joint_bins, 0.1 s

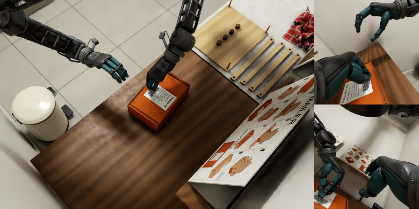R joints -51 55 -48 100 42 83 -31, 88 -233 204, 81 31 -50, 47 17 87, 50, tips 15 15 124, 21 79 125, 4 80 125, -13 80 122. L joints -34 9 -45 104 -157 32 135, 119 -125 100, -1 -28 -96, -38 89 -25, 0, tips 13 -43 124, 21 -49 125, 4 -50 125, -13 -51 122. Torso joints 590. Base. Camera 580 -443 1079, -34 27 -90, 53 84 5

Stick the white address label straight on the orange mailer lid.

128 127 128 128 128 128 128 132 128 128 128 128 128 128 128 128 128 128 128 128 130 127 128 124 130 126 127 0 128 126 128 128 128 128 128 128 128 128 128 128 128 128 128 128
